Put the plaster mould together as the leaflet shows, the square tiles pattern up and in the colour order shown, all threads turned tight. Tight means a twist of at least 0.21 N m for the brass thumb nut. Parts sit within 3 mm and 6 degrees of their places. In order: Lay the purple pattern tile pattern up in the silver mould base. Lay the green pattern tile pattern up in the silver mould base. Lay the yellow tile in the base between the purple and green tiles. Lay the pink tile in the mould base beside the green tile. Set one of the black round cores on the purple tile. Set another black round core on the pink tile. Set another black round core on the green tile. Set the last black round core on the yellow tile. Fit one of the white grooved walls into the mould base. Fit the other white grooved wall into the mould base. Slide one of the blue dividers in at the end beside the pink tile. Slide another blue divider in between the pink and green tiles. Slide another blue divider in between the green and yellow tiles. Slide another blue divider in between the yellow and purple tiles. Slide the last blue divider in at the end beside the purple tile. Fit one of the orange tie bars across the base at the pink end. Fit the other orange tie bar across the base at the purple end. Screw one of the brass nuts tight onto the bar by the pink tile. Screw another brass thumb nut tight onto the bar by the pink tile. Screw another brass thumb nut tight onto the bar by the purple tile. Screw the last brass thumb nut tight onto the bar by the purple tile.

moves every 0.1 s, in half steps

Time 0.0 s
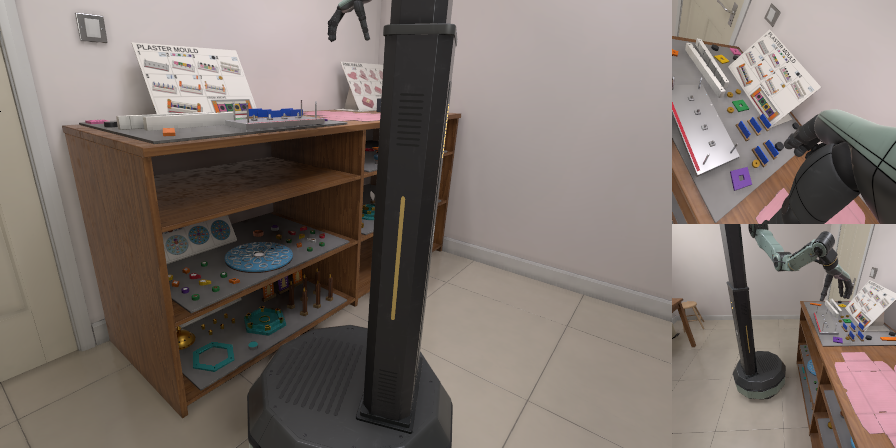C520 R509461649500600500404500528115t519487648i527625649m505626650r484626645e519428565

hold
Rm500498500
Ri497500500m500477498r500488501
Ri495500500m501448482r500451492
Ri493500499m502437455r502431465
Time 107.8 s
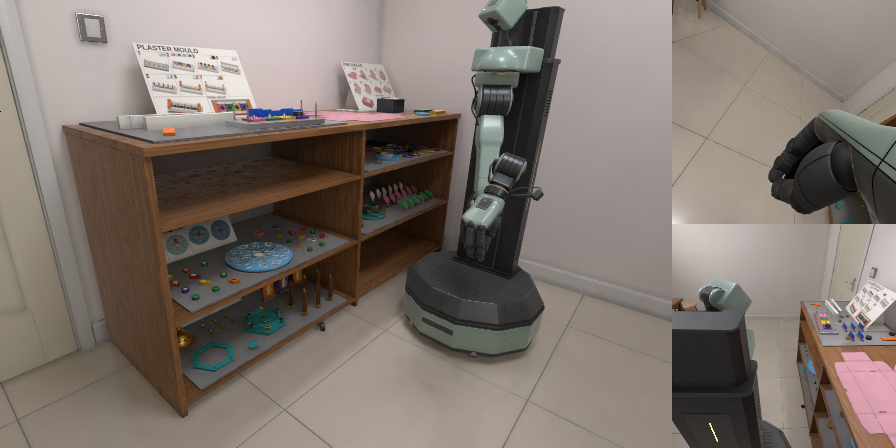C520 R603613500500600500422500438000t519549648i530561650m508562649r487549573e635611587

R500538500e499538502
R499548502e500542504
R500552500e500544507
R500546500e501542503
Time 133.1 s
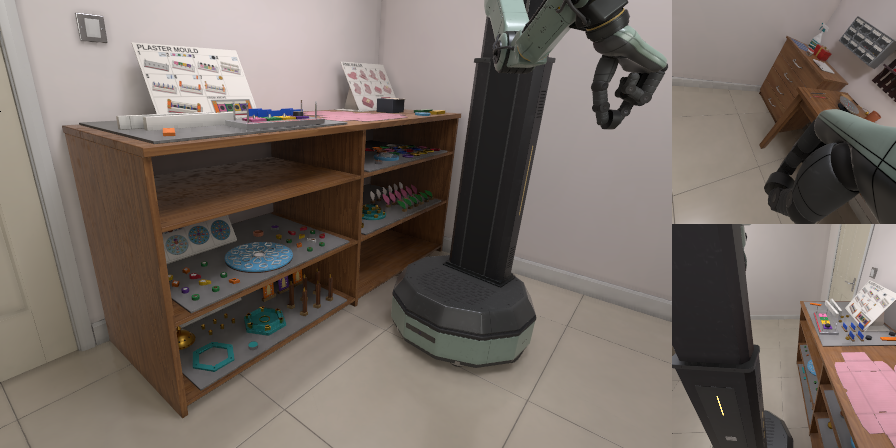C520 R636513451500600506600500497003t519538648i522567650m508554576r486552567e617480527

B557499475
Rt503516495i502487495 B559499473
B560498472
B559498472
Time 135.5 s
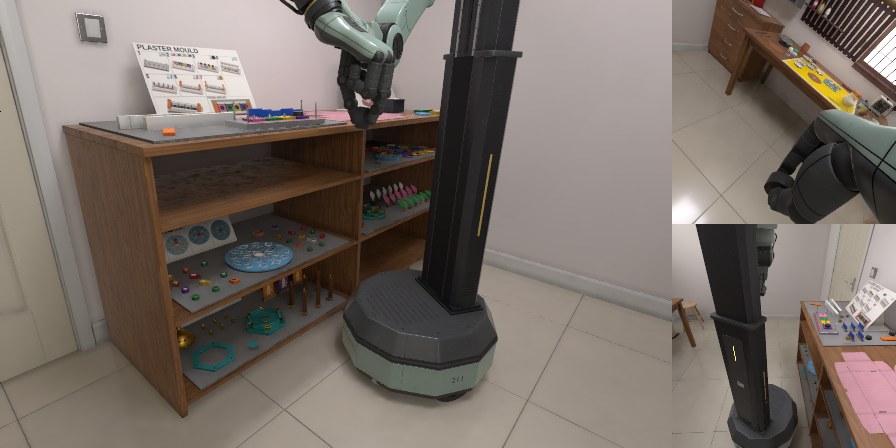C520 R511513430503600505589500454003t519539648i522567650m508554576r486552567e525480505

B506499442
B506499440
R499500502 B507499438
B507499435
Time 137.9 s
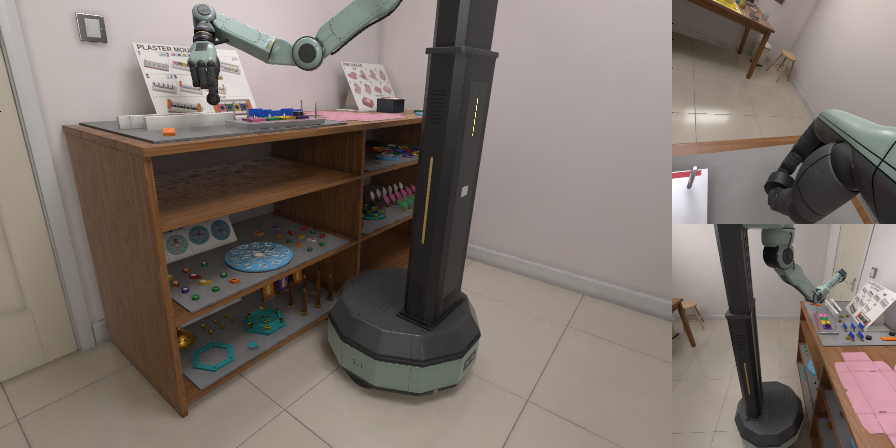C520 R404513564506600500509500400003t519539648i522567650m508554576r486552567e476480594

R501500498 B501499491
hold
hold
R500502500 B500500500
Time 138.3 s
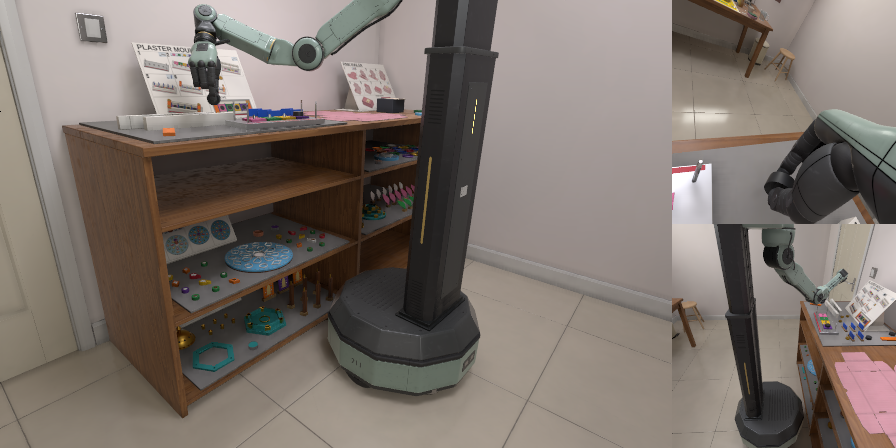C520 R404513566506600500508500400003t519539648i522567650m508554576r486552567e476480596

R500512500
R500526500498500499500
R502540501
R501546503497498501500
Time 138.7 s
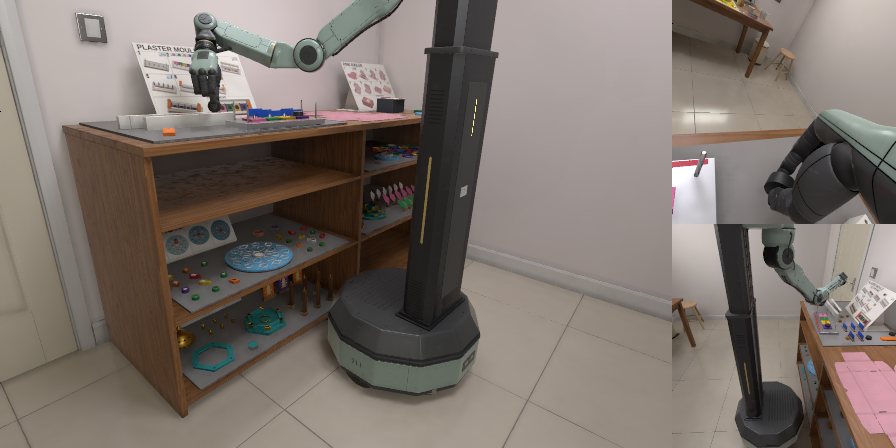C520 R404520566506600499508499400003t519539648i522567650m508554576r486552567e477481596

R500544500497498501500
R500540500497498501500
R500532500
R499522502
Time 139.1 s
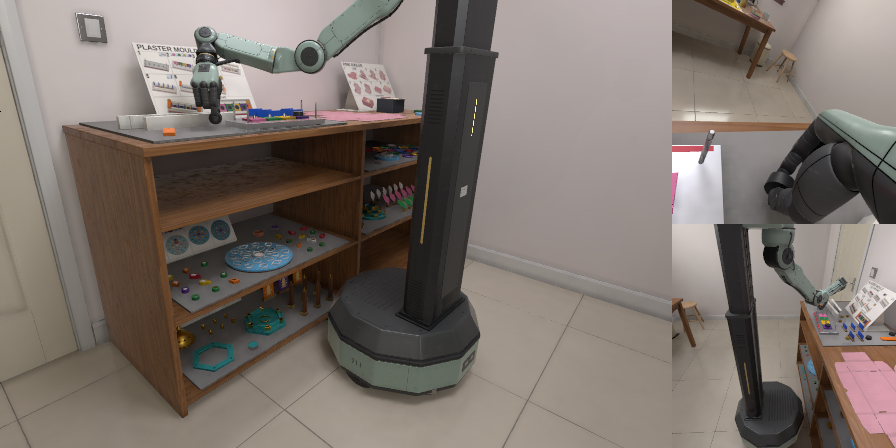C520 R404528566506600498510497400003t519539648i522567650m508554576r486552567e478482596

R500512500
hold
hold
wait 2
R500504500
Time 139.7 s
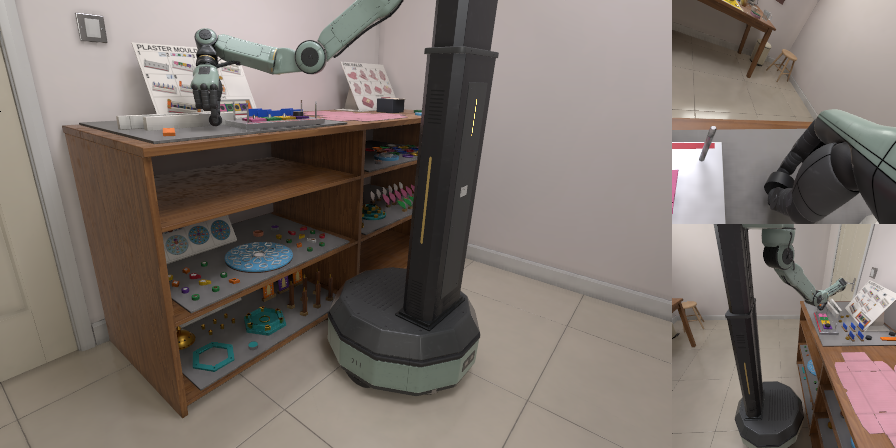C520 R404529566506600498510497400003t519539648i522567650m508554576r486552567e478483596

R500506500
R502506501
R502506501
R500506500
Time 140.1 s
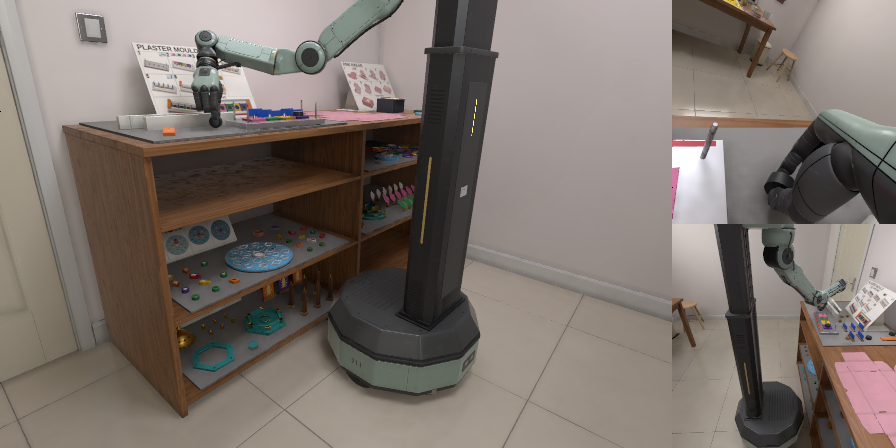C520 R404531566506600498510497400003t519539648i522567650m508554576r486552567e478483596

R500506500
R500506500
R500506500
hold
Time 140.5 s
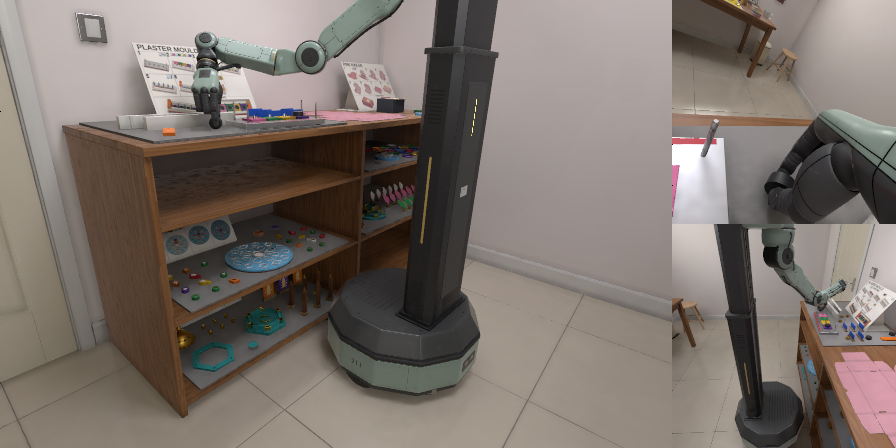C520 R404532566506600498510497400003t519539648i522567650m508554576r486552567e478483596

Ri502488496
hold
hold
R500502500t502508498i501493498
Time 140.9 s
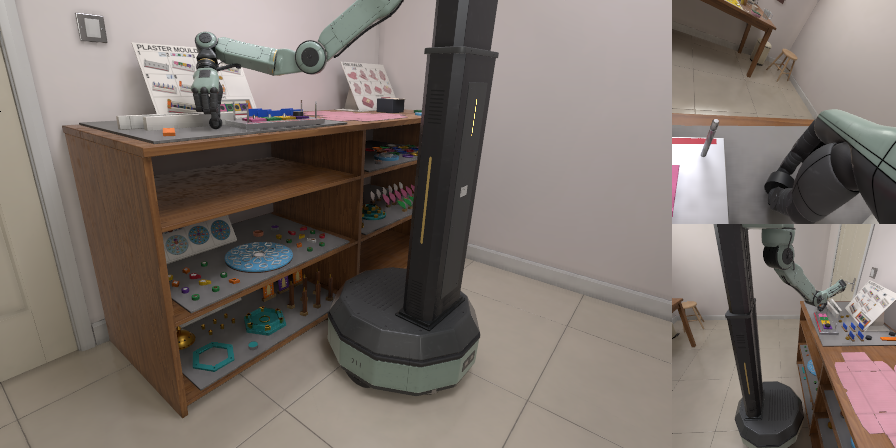C520 R404532566506600498510497400003t520539648i522568650m508554576r486552567e478483596

R500500500t500499500i500499500
Ri500500499
R500502500498500499500i500500499
Rt500500499i500501500
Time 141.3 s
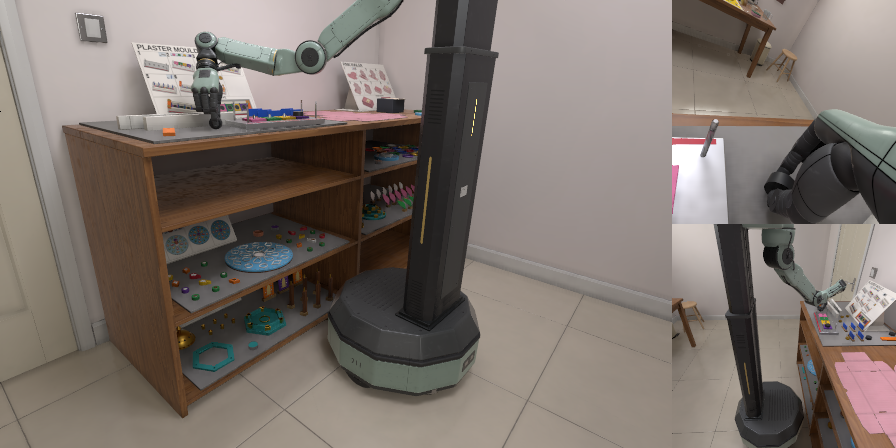C520 R404532566506600497510497401006t519537648i522569650m508554576r486552567e478483597

R502500501500500500500t500499500i500501500
Rt500495500i499505500m500500501r500500501
Rt500491501i498513500m500501504r500498505
Rt500493501i498511500m500498508r500497508
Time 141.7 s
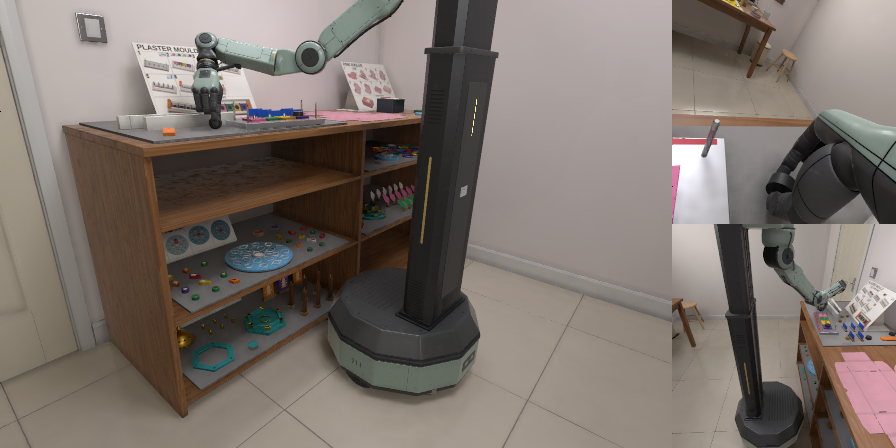C520 R404532566506600497510497401014t519532648i521575650m508554577r486551569e478483597

Rt500498500i499506500m500496507r500497508
Rt500501500m500499507r500499506
Rt500502500m500501506r500500504
Rt500502500
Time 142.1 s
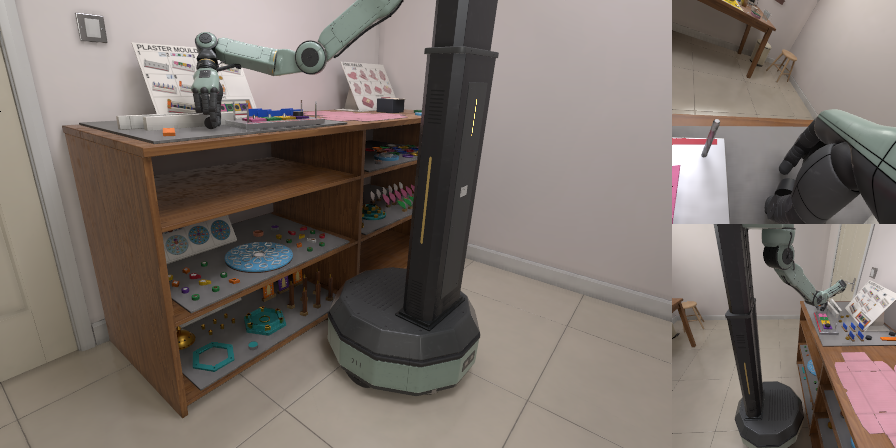C520 R404532566506600497510497401018t519530649i520581650m508552587r486549578e478483597

hold
hold
hold
hold
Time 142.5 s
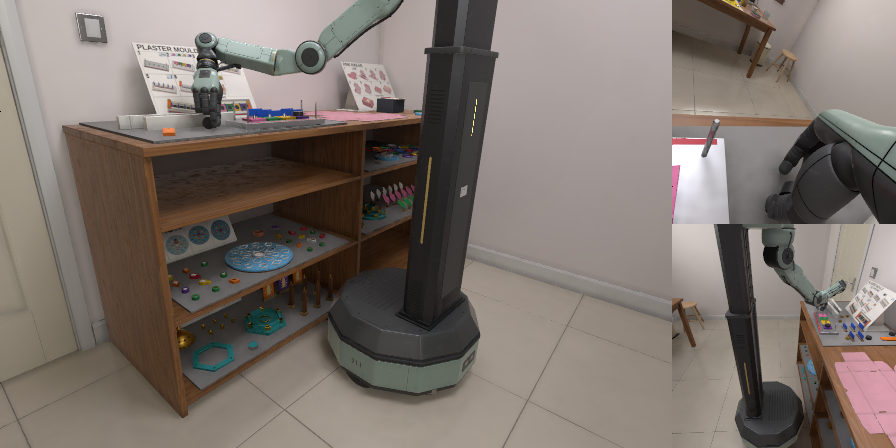C520 R404532566506600497510497401017t519531649i520581650m508553589r486549579e478483597

hold
R500478500t500498500i500502500
R500456500500502500500t500494500i499506500
R499452497500512507500t500491500i499509500
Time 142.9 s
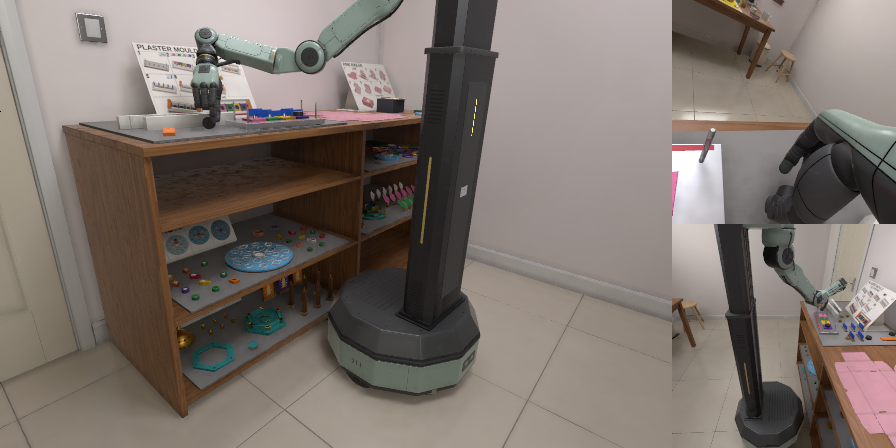C520 R404527566506600497509497400020t519529649i520583650m508553589r486549579e478483597

R500462496501522514500t500492500i499508500
R501478494500532519500i500505500
R501492491503538523500
R502502489504542525500
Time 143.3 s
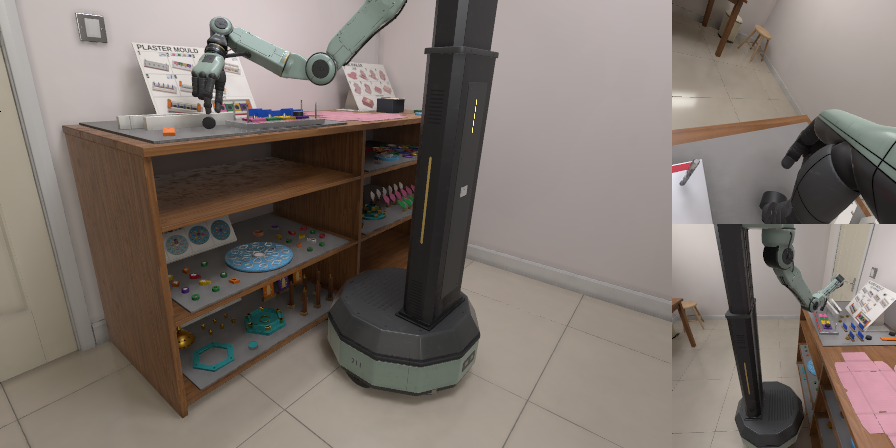C520 R403522565492600499486498401032t519521649i519592650m508553589r486549579e488493596

R502504489507544527500
R500502488510544527500
R498502487513544526500
R498504487514544524500
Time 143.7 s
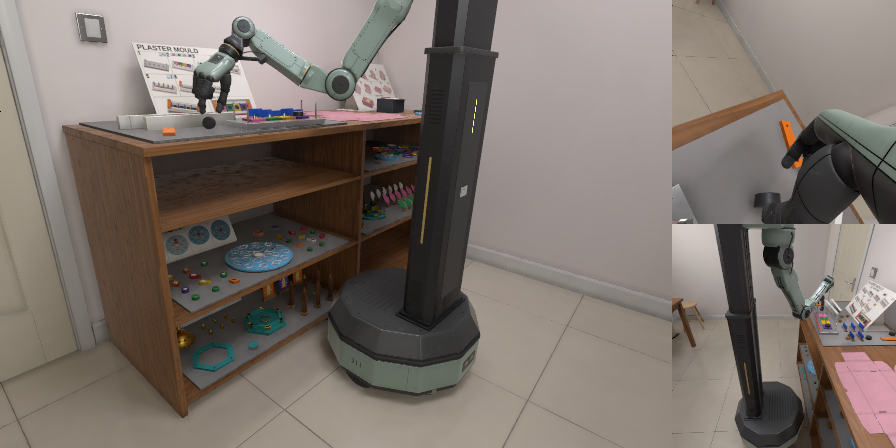C520 R402522563474596512454499411032t519521649i520592650m508553589r486549579e503504592

R498504487515544525500
R496504486519544523500
R497504485520544521500
R495504485521542519500
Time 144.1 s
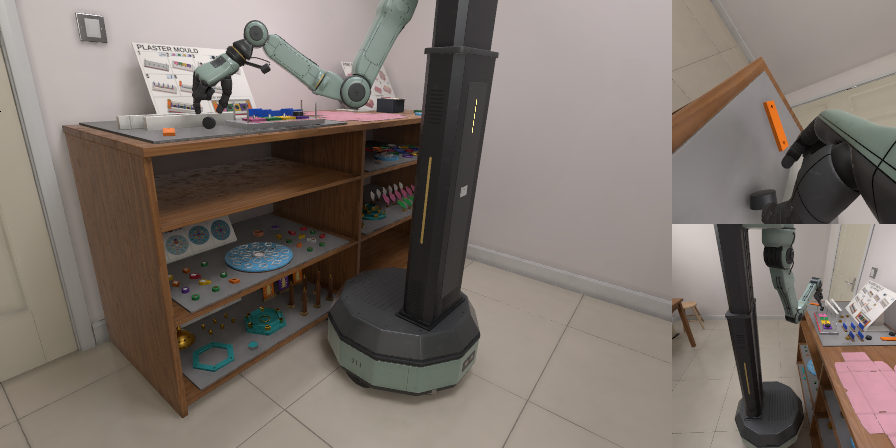C520 R401522561467588534427499431032t519521649i520592650m508553589r486549579e514508585

R495504485523540516500
R493504484524540514500
R490504485524542514500
R492504486526542511500
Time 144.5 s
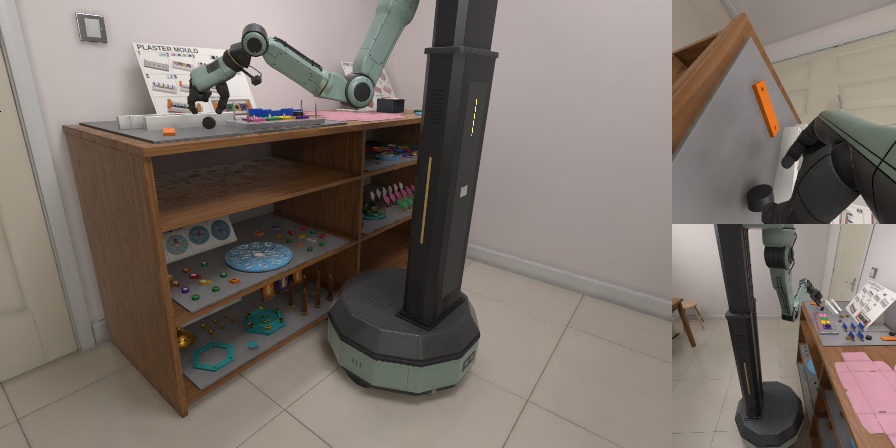C520 R400523559472577558410499457032t519521649i520592650m508553589r486549579e514507576

R490504485529542510500
R490504485528542507500
R492504486526538504500
R493502489520530502500
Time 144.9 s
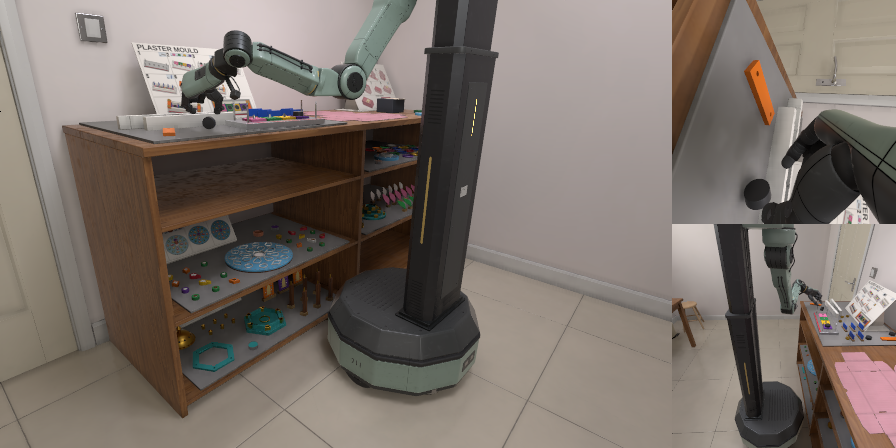C520 R399523557490562578401500487032t519521649i520592650m508553589r486549579e506499564

R495502492515522502500
R498500496509514501500
R498500499504506500500
hold
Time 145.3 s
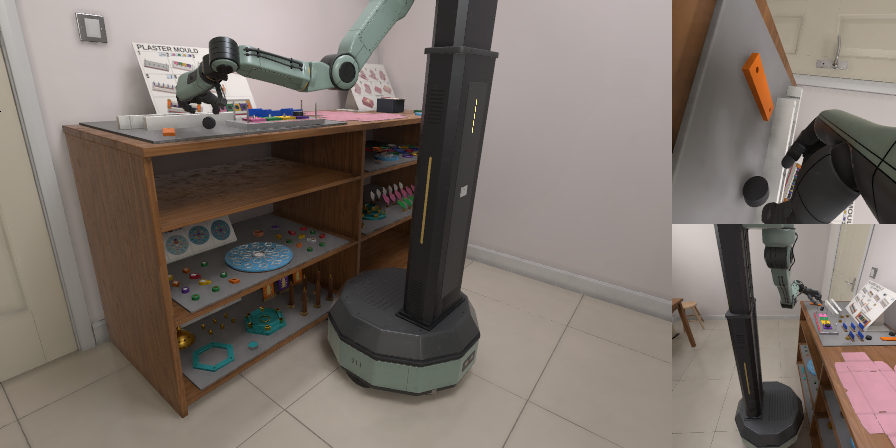C520 R398523556499556583400500499032t519521649i520592650m508553589r486549579e500494559

hold
R500508507
R501518514499498497500
R501526522
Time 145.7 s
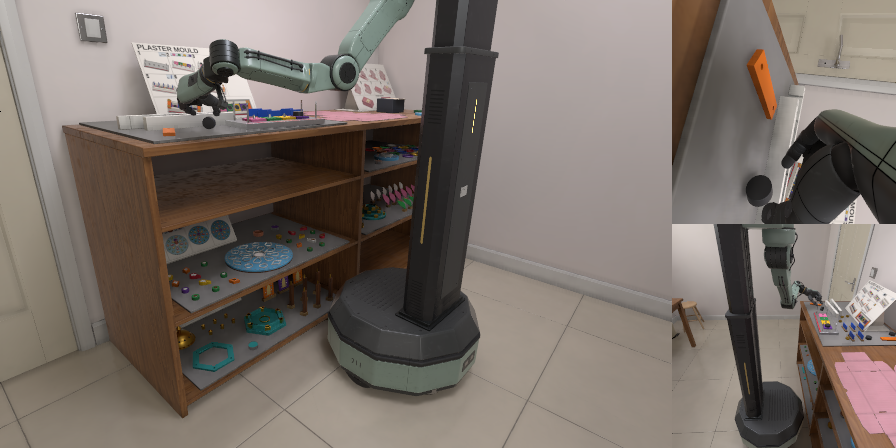C520 R398525558499556583400500499032t519521649i520592650m508553589r486549579e501495560

R501530526500498500500
R501528526500498500500
R500522523
R500516519
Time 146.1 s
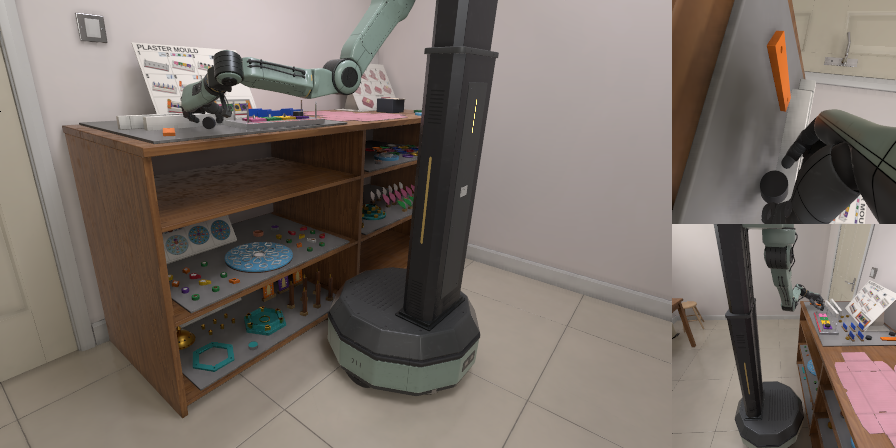C520 R398531563498556583400501498032t519521649i520592650m508553589r486549579e503497564

R499512513
hold
R501502503
hold
hold
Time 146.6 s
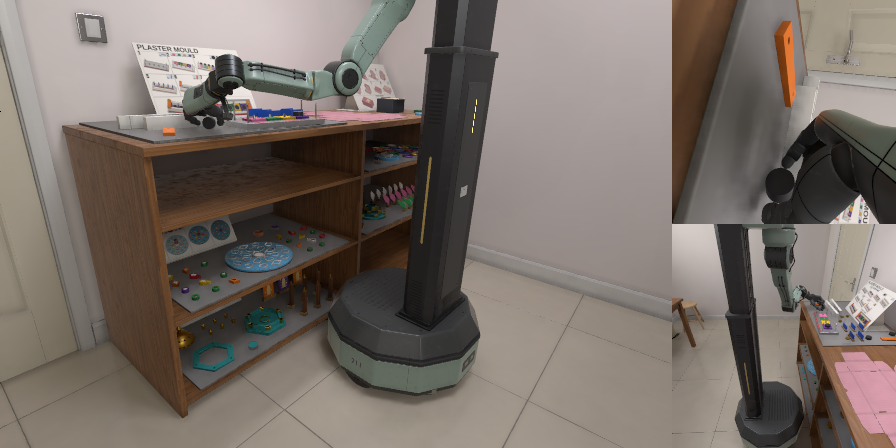C520 R398532565498556583400501497032t519521649i520592650m508553589r486549579e503498565

Rt500503500i500498500
Rt500506500i500495500
Ri500495500
Rt500504500i500495500
Rt500504500i500494500
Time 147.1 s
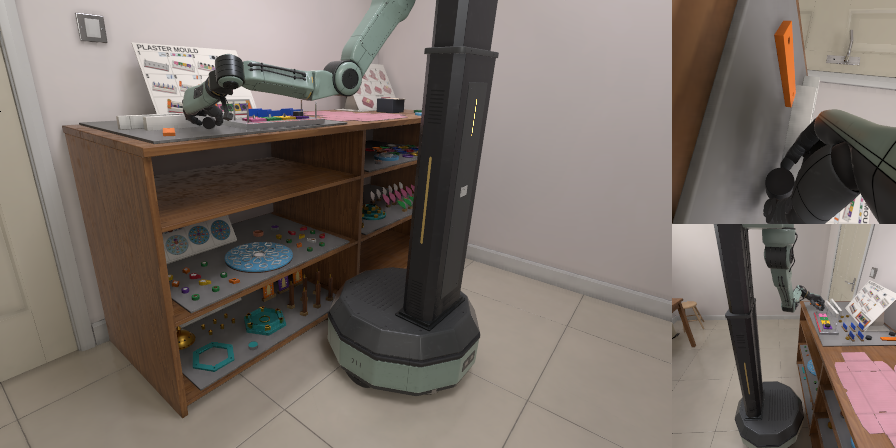C520 R398532565498556583400501497024t519527649i520587650m508553589r486549579e503498565

Ri500494500
Rt500504500i501494500
Rt500501499i500497499
Rt501506499i501493498m500500498r500500499
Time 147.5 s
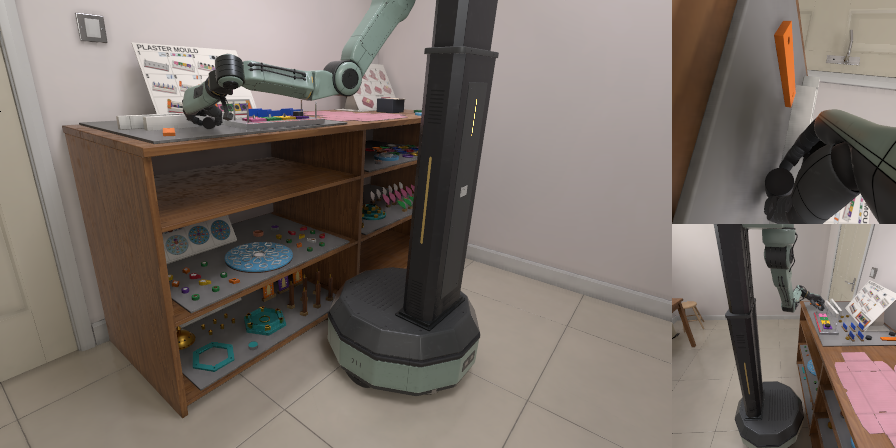C520 R398532565498556583400501497020t519528649i520583650m508553589r486549579e503498565

Rt501511498i502488497m500500496r500500496
Rt501513497i502488497
Rt501513497m500500496r500500497
Ri501488497m500500496r500500497
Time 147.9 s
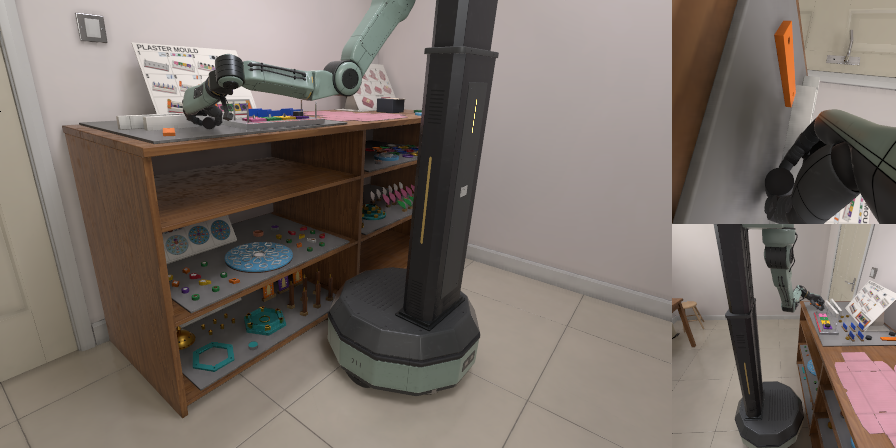C520 R398532565498556583400501497019t520530648i521582650m508553585r486549575e503498565

Rm500500496r500500497
Rm500500496r500501497
R500498500m500500496r500501497
R500486500
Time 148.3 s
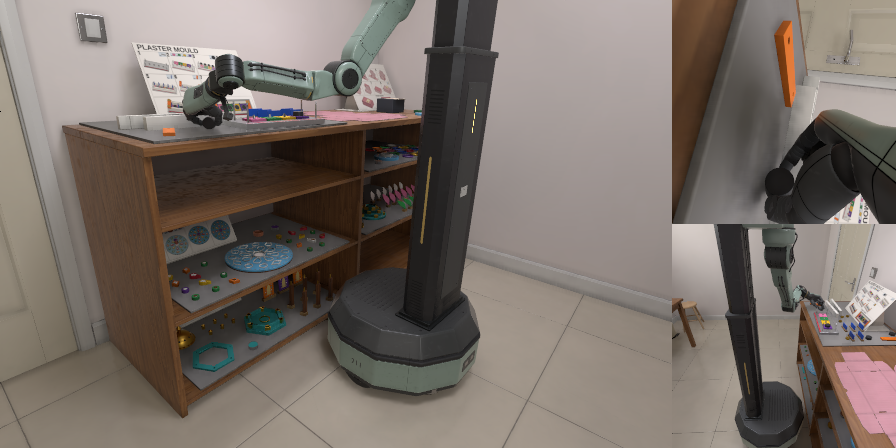C520 R398532565498556583400501497019t520530648i520582650m508553579r486550571e503498565

R500470500m500501497r500501497
R503450502496502500500
R508434510488506500500
R518426520472512500500m500500499r500501499
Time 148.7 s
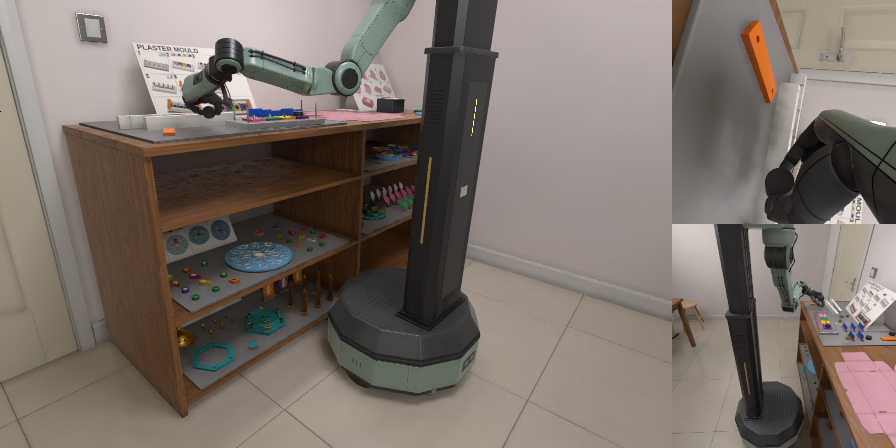C520 R399522566500560580400500499019t520530648i520582650m508554576r486551568e503498565

R527426530460516502500
R530432536454520503500
R531442537452522502500
R532454535451522504500
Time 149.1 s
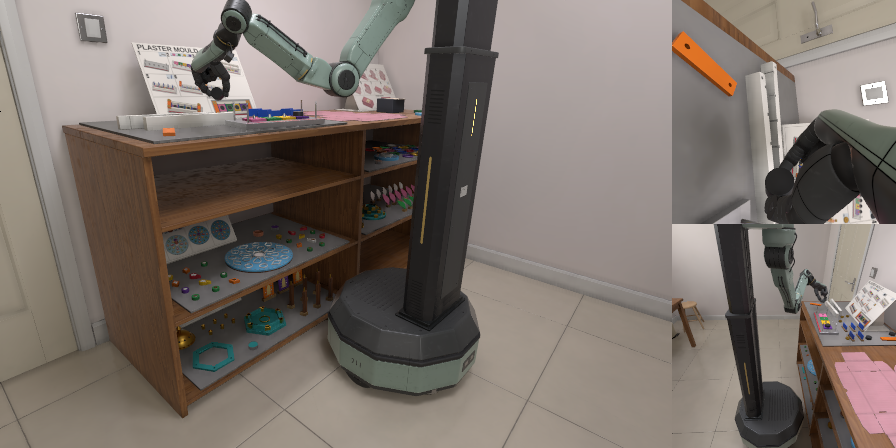C520 R406508572507583555401500512019t520530648i520582650m508554576r486551568e501499571

R534466536452522507500
R533478538453522509500
R535488539452522511500
R535498539451522513500
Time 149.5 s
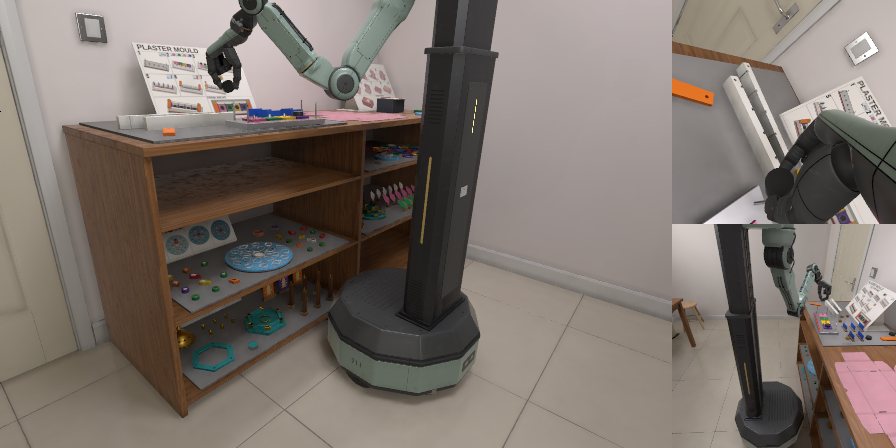C520 R414504578505598520404500528019t520530648i520582650m508554576r486551568e504503581

R538508538452522514500
R539520537454522515500
R539530537457522518500
R539540537457520521500
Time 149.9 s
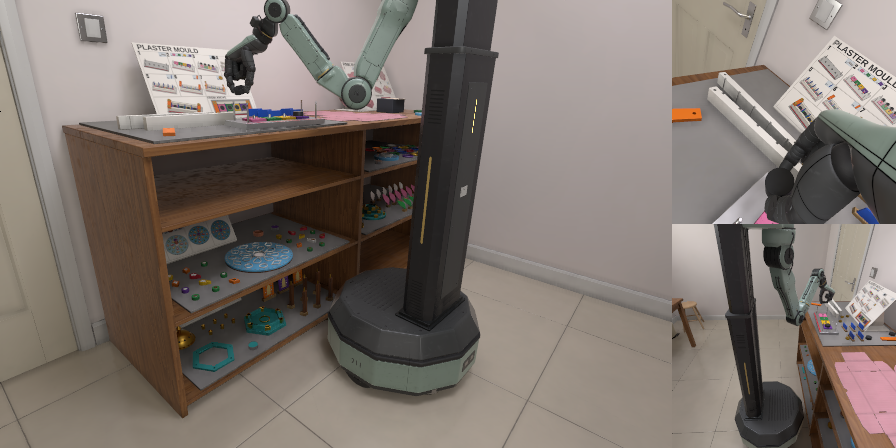C520 R421508585493599485410500543019t520530648i520582650m508554576r486551568e517510591

R538546534457520521500
R535546532462518522500
R530544527467516520500
R524536519476512516500
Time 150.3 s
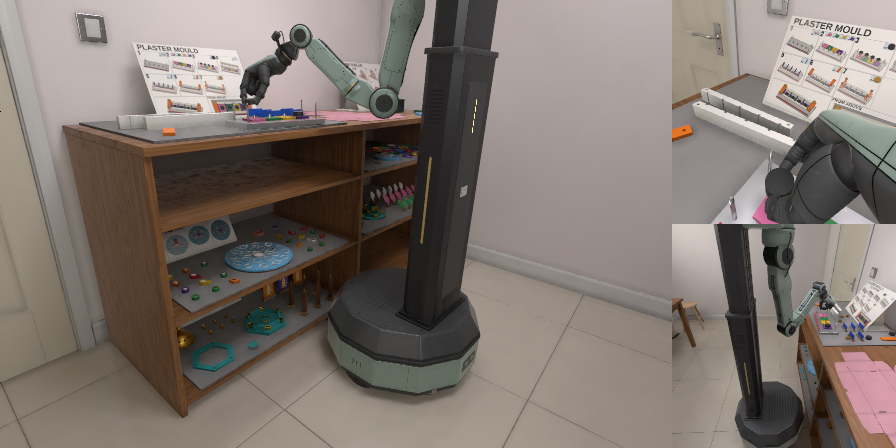C520 R428517590474587459416501555019t520530648i520582650m508554576r486551568e542517596

R516528512484508511500
R509516505492504505500
hold
hold
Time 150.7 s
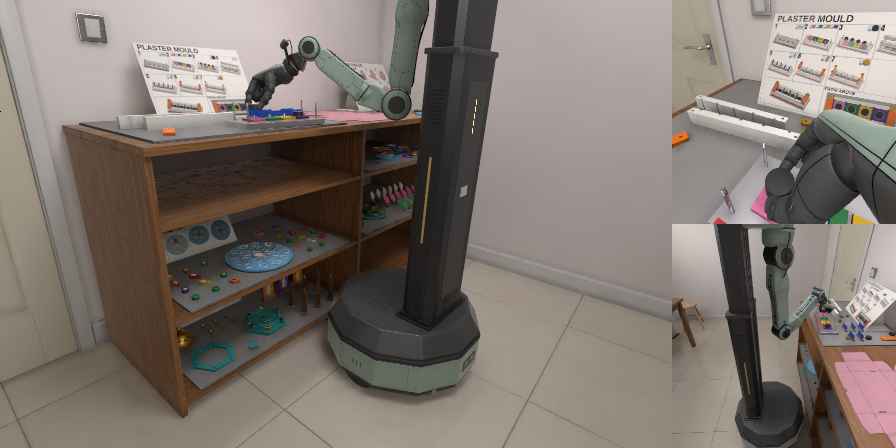C520 R430521592468583454418501558019t520530648i520582650m508554576r486551568e550518596

R500500500
hold
R498502499
R499504497
R499506497
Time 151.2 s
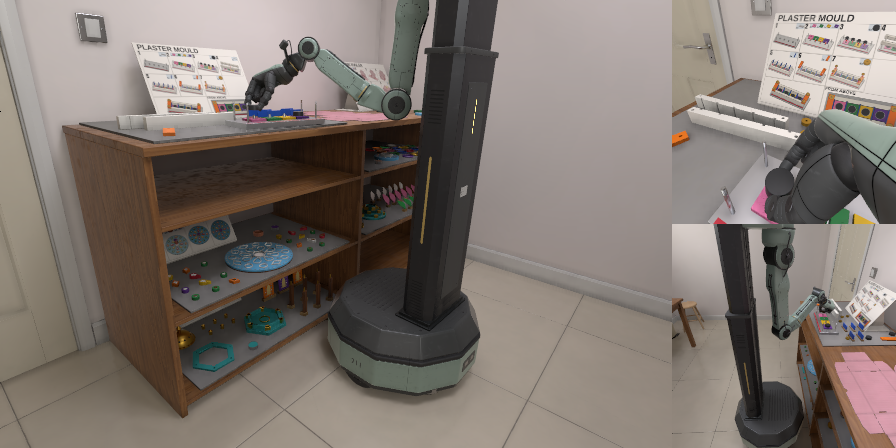C520 R430521591468583454418500558019t520530648i520582650m508554576r486551568e550518596

R500510500
R500512500
R500512500
R500510500
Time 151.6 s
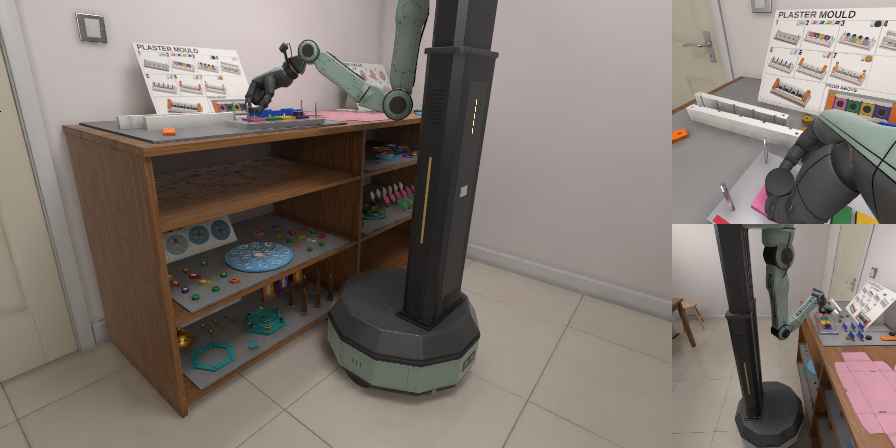C520 R430523591468583454418500558019t520530648i520582650m508554576r486551568e551518596

R500510500
R500512500
R502512501
R502510501
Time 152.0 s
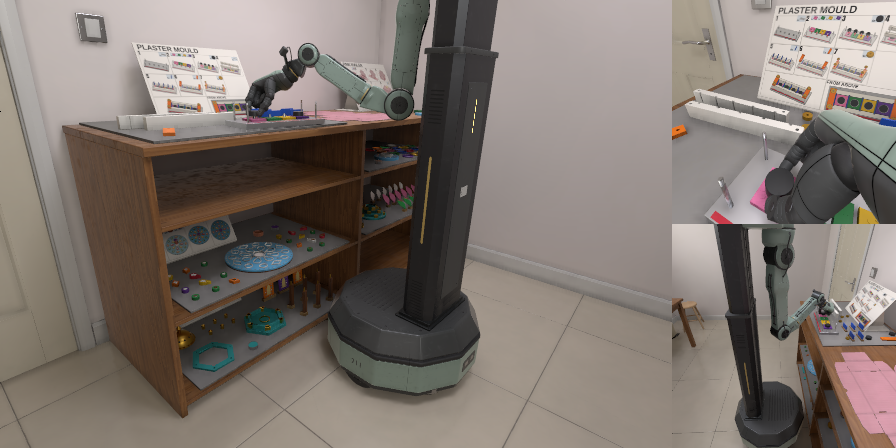C520 R430526591468583454418501558019t520530648i520582650m508554576r486551568e553518596

R500510500
R498510499
hold
R500500500
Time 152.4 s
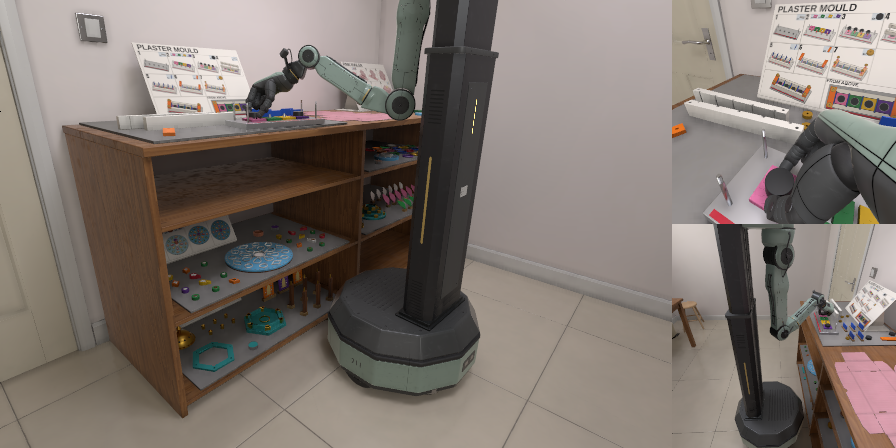C520 R430527591468583454418500558019t520530648i520582650m508554576r486551568e553518596

hold
hold
hold
hold
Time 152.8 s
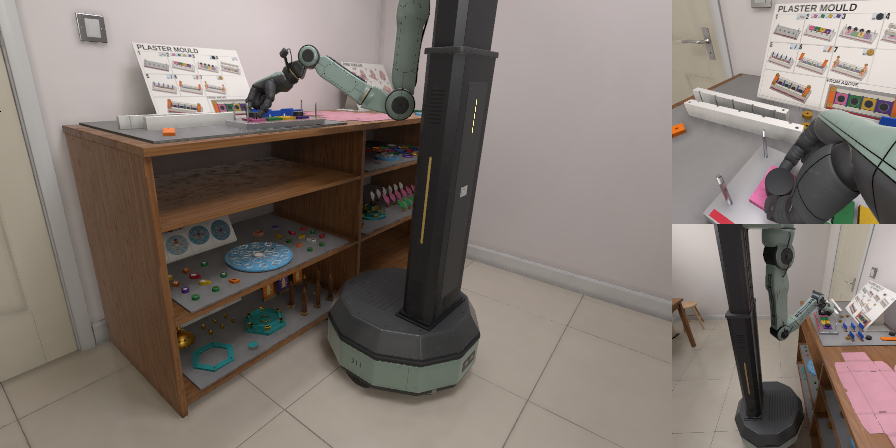C520 R430527591468583454418500558019t520530648i520582650m508554576r486551568e553518596

hold
hold
R500502500
R500504500
R500506500
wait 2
R498504499t500506499i501494499
R498500499t499500500i500500501
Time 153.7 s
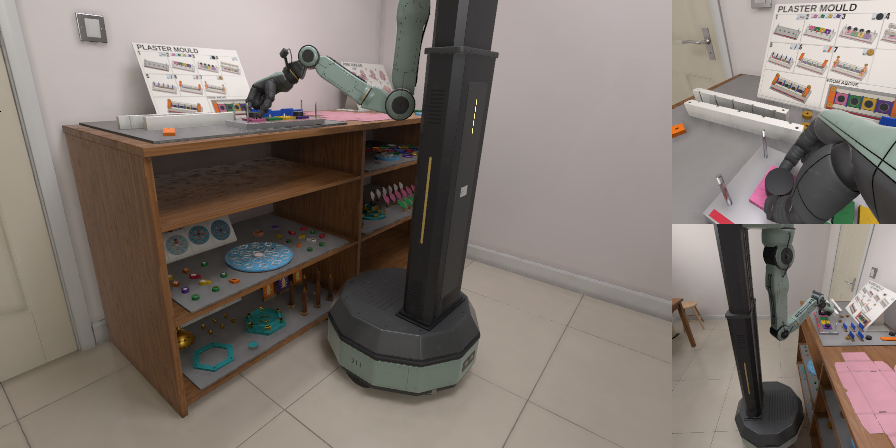C520 R430527591468583454418500558020t520529648i520582650m508554576r486551568e553518596

Rt500499500i500501500
hold
R500500500t501500500i500501500
R500498500t501499500i500501500
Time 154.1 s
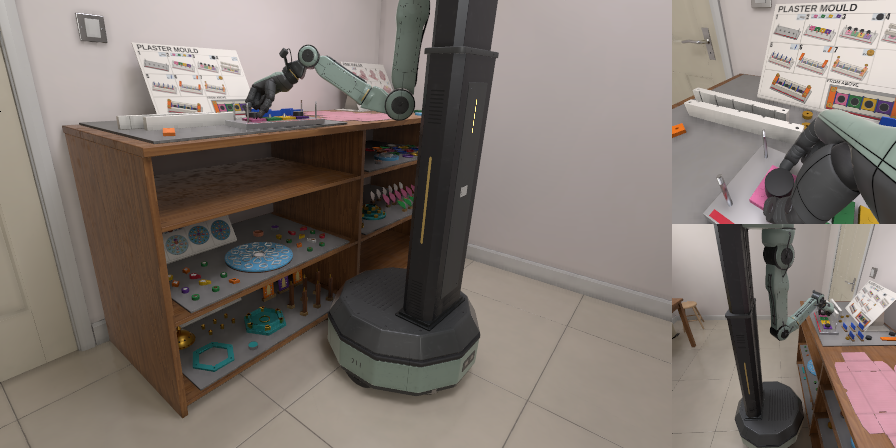C520 R430527591468583454418500558022t520527648i520584650m508554576r486551568e553518596

R500494500t500495500i499506500m500500501r500500501
R500490500t500492500i500509500m500499506r500498505
R500484500t499494500m500498509r500499506
R500478500m500498509r500499507
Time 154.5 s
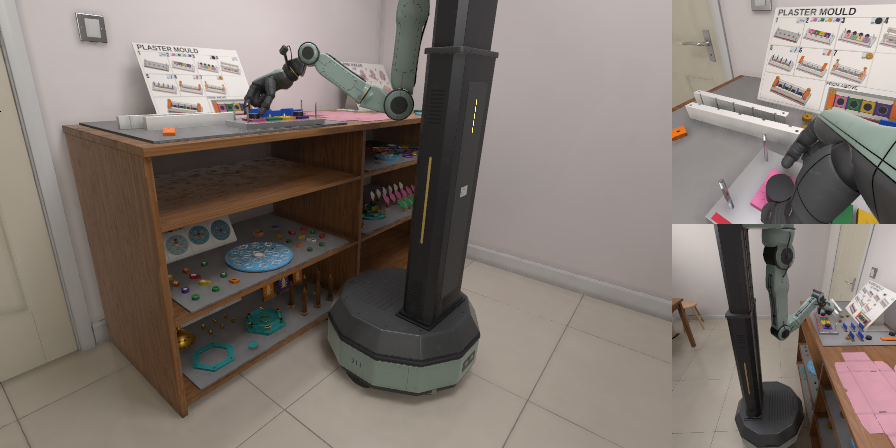C520 R430524591468583454418500558033t520520648i520592650m508552583r486550573e552518596

R500472500i500501500m500500507r500499506
R500468500r500498505
R500464500m499501503r500499503
R500466500
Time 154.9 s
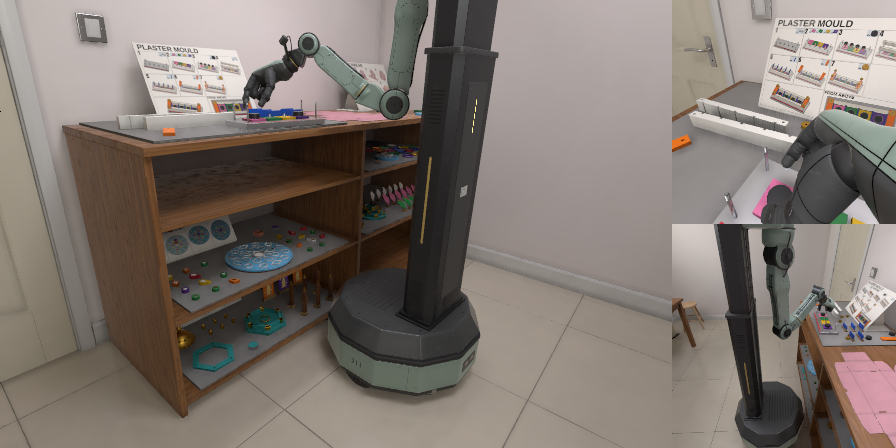C520 R430517591468583454418500558034t520520648i520593650m508553589r486548579e549517596

R500480500m500500501
R500494500
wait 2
Rt500499501i500502501m500500501
Rt500492501i502510501m499501513
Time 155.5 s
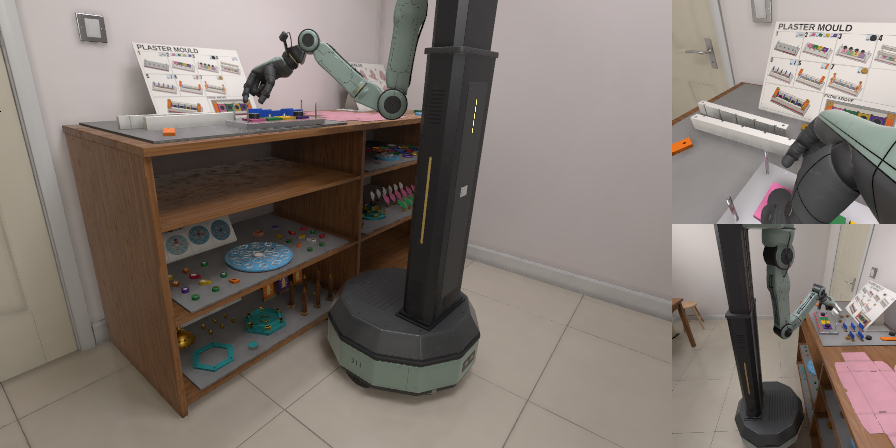C520 R430515591468583454418500558036t519519649i520595651m508552591r486548579e547517596

Rt500481502i505517502m498511537
Rt500474499i508525499m499545553
Rt500477497i507521497m501569542
Rt500486497i506513497m502549520
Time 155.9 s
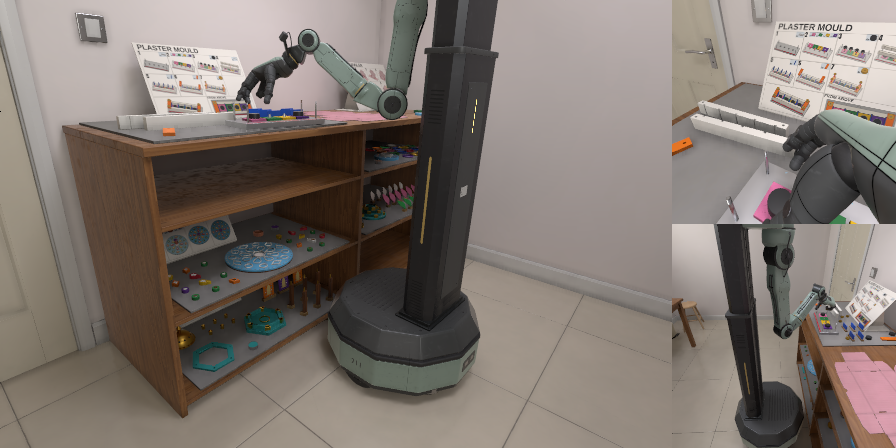C520 R430515591468583454418500558105t519491648i528622650m507608650r486548579e547517596

Rm502527502
Rm501512500
Rm500508499
hold
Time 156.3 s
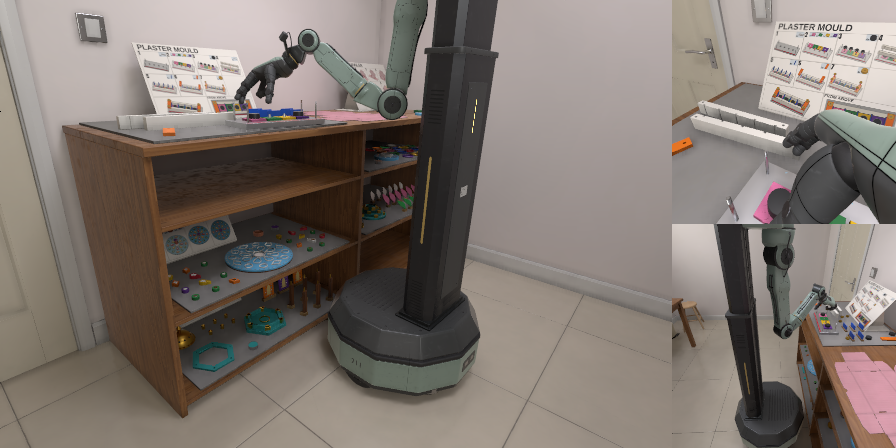C520 R430515591468583454418500558115t519487647i531625649m508625650r486548579e547517596

Rm500501500
hold
R499498509t500508501i500494501m500496500
R501498526504496498500t500511501i500490501m500492500
R502496548508492495500t500513501i500489501m500490500
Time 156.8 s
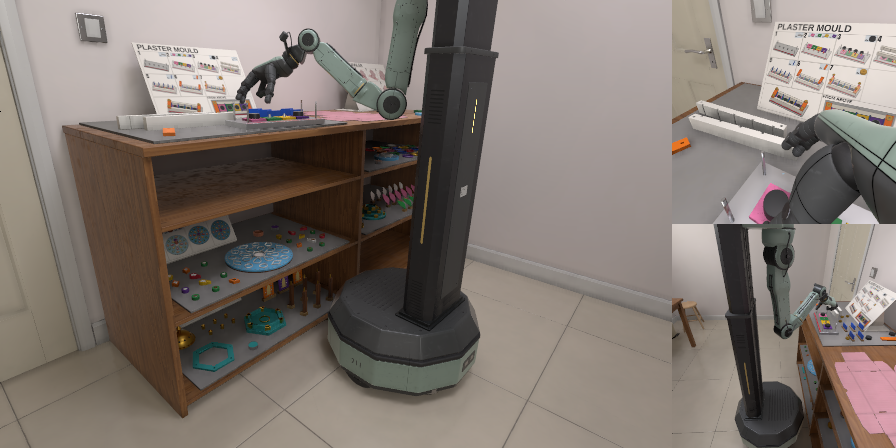C520 R430515594469584455418500557107t520494648i531619650m508621650r486548579e546517597

R502494571511488493500t500511500i500490500m500490500
R504494588514484492500t500510500i500490500m500490500
R505492598514482492500t500510500i500490500m500490500
R504490603517482491500t500511500i500490500m500489500
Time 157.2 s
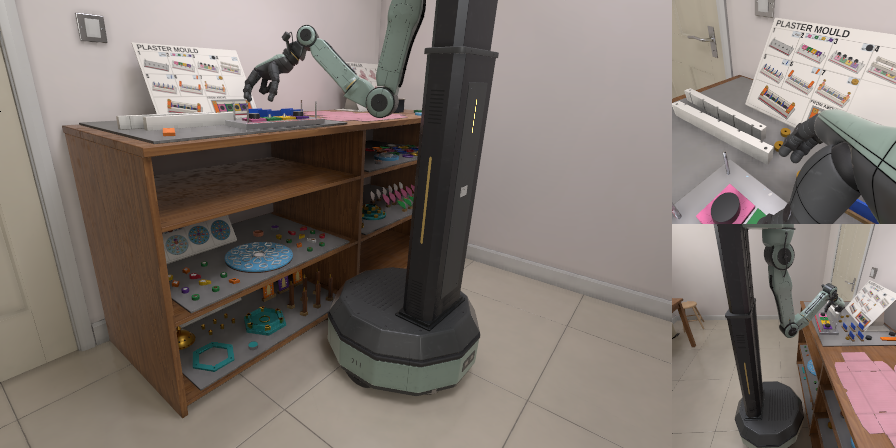C520 R432514612479589460412500547080t520508649i531605650m508608650r486548579e538516602

R503488604518482492500t500511500i500490500m500489500
R503486604518482492500t500509500i500490500m500489500
R504486603518482492500t500502500i500495500m500495500
R504488603518482492500t500502500i500496500m500495500
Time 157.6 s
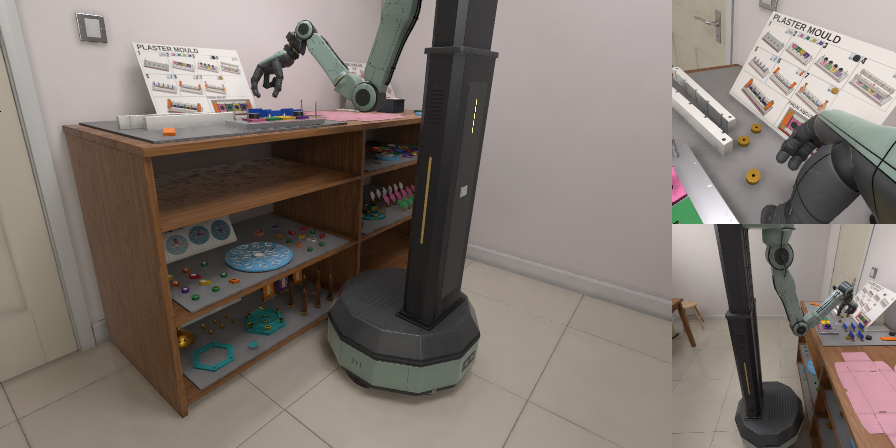C520 R433511636489595470406500533056t520519649i531593650m508595650r486548579e527512613

R506494604520482493500t500499500i500499500m500499500
R507502602519482495500t500504499i500496499m500497499r500500499
R506510601518482497500t500501500i500499500m500498500r500500501
R506520601518482497500t500502500i500499500r500500501
